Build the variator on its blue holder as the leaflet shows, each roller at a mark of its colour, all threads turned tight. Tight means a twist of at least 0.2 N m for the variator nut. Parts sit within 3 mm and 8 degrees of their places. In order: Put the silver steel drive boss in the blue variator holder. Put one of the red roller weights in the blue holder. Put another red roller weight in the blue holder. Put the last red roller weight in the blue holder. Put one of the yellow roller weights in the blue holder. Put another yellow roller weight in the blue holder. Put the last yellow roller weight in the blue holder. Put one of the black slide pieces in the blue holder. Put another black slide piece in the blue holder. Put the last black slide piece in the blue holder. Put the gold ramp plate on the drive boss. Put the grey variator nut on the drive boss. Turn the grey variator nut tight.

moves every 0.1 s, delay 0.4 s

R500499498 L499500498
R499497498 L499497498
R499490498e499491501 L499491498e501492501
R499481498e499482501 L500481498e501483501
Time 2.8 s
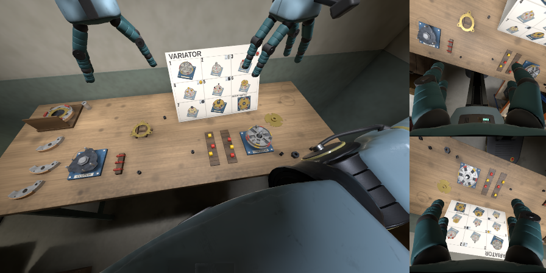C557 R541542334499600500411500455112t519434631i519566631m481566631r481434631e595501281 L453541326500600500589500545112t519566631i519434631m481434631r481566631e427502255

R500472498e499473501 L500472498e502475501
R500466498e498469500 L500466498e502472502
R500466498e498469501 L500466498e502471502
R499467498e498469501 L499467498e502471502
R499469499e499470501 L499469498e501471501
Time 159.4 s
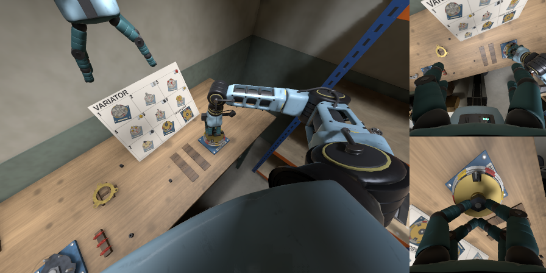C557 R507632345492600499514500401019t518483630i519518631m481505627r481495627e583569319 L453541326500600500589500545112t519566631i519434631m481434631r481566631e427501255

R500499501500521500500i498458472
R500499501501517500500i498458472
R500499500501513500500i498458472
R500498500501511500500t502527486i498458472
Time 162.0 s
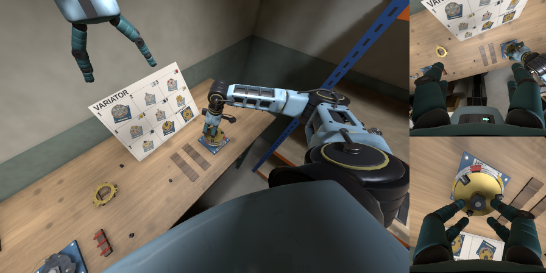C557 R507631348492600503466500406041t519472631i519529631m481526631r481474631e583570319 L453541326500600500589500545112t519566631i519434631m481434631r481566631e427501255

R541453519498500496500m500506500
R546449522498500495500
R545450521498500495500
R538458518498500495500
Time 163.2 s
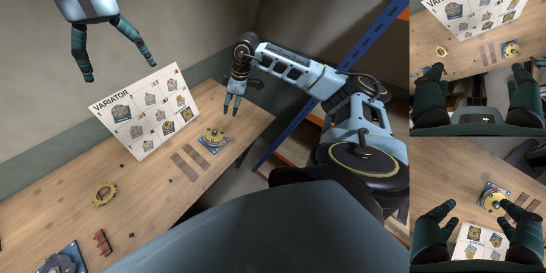C557 R529602359499600500466500406074t519455631i519545631m481545631r481455631e592558316 L452541326500600500589500545112t519566631i519434631m481434631r481566631e427501255

hold
hold
hold
hold
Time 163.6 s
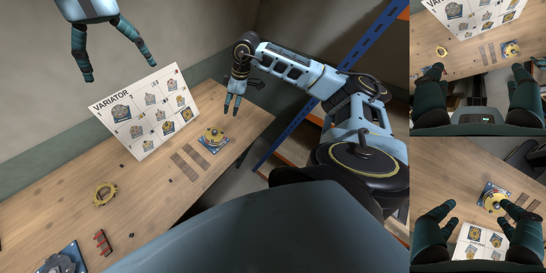C557 R529602359500600500466500406074t519455631i519545631m481545631r481455631e592558316 L453541326500600500589500545112t519566631i519434631m481434631r481566631e427501255

hold
hold
hold
hold
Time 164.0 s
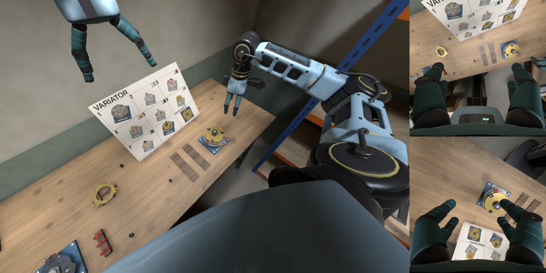C557 R529602359500600500466500406074t519455631i519545631m481545631r481455631e592558316 L453541326500600500589500545112t519566631i519434631m481434631r481566631e427501255

done
